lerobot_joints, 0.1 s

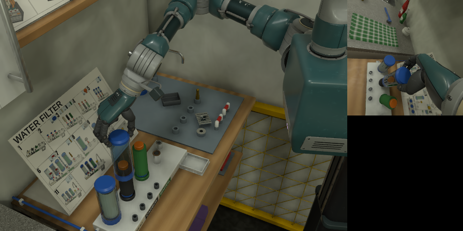R joints 101 38 -107 111 67 -51 48, 531 0 282, -1 -2 -100, 81 58 -2, 49, tips 15 13 124, 24 77 125, 5 78 125, -10 43 56, -22 42 51. Torso joints 853. Base. Camera 282 708 962, 10 -76 -64, -99 -12 -2
{"j1.pos": 100.5, "j2.pos": 37.6, "j3.pos": -106.7, "j4.pos": 111.1, "j5.pos": 67.3, "j6.pos": -50.8, "j7.pos": 48.2, "grip.pos": 51, "thumb_x.pos": 14.6, "thumb_y.pos": 13.3, "thumb_z.pos": 124.4, "index_x.pos": 23.8, "index_y.pos": 77.5, "index_z.pos": 125.3, "middle_x.pos": 5.2, "middle_y.pos": 77.8, "middle_z.pos": 125.0, "ring_x.pos": -9.9, "ring_y.pos": 42.7, "ring_z.pos": 56.0, "little_x.pos": -21.9, "little_y.pos": 41.9, "little_z.pos": 51.1, "t1.pos": 852.5, "forward.pos": 0.0, "left.pos": 0.0, "turn_left.pos": 0.0}

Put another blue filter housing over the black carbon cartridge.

{"j1.pos": 97.7, "j2.pos": 36.8, "j3.pos": -109.4, "j4.pos": 110.4, "j5.pos": 62.0, "j6.pos": -48.0, "j7.pos": 51.2, "grip.pos": 36, "thumb_x.pos": 18.8, "thumb_y.pos": 56.4, "thumb_z.pos": 110.9, "index_x.pos": 21.7, "index_y.pos": 54.4, "index_z.pos": 119.3, "middle_x.pos": 5.2, "middle_y.pos": 57.1, "middle_z.pos": 118.7, "ring_x.pos": -10.0, "ring_y.pos": 42.9, "ring_z.pos": 55.6, "little_x.pos": -21.2, "little_y.pos": 41.0, "little_z.pos": 51.9, "t1.pos": 851.0, "forward.pos": 0.1, "left.pos": 0.0, "turn_left.pos": 0.0}
